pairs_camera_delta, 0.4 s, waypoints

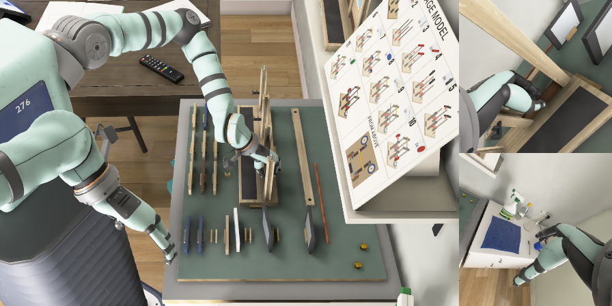R -131 132 748, 0 65 76, 85 40 -34, 81, tips 13 -10 103, 18 89 104, 3 90 105. L 103 61 1341, 4 62 78, -100 -4 8, 3, tips 13 -30 105, 17 -46 105, 4 -45 105. Base. Camera 1106, 0 -65 -76

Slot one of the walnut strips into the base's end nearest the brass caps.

R: position x=+0 y=+0 z=+0 | L: position x=+0 y=+0 z=-1 grip=+4 thumb thumb_x=+0 thumb_y=+3 thumb_z=+0 index index_x=+0 index_y=-3 index_z=+0 middle middle_x=+0 middle_y=-2 middle_z=+0 | base forward=+0 left=+0 turn_left=+0.0
